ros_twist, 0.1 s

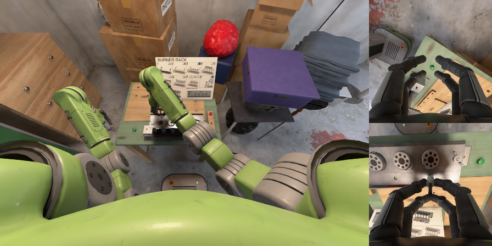R 494 135 174, 0 0 -100, 0 100 0, 10, tips 18 -12 146, 18 13 146, -18 5 144, -18 -5 144. L 400 430 162, 0 0 -100, 86 50 0, 18, tips 19 17 146, 18 -17 146, -18 -17 147, -18 17 146. Base. Head 0 62. Camera 98 2 784, 47 0 -88, 0 -100 0

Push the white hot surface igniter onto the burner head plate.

right_twist: {linear: {x: 0.000, y: 0.001, z: -0.008}, angular: {x: 0.00, y: 0.00, z: 0.00}}
right_gripper: {position: 0.000}
right_thumb: {thumb_x: 0.000, thumb_y: 0.000, thumb_z: 0.000}
right_index: {index_x: 0.000, index_y: 0.000, index_z: 0.000}
right_middle: {middle_x: 0.000, middle_y: 0.000, middle_z: 0.000}
right_ring: {ring_x: 0.000, ring_y: 0.000, ring_z: 0.000}
left_twist: {linear: {x: 0.000, y: 0.000, z: 0.000}, angular: {x: 0.00, y: 0.00, z: 0.00}}
left_gripper: {position: 0.018}
left_thumb: {thumb_x: 0.000, thumb_y: 0.000, thumb_z: 0.000}
left_index: {index_x: 0.000, index_y: 0.000, index_z: 0.000}
left_middle: {middle_x: 0.000, middle_y: 0.000, middle_z: 0.000}
left_ring: {ring_x: 0.000, ring_y: 0.000, ring_z: 0.000}
cmd_vel: {linear: {x: 0.000, y: 0.000}, angular: {z: 0.00}}
head: {pan: 0.00, tilt: 0.00}
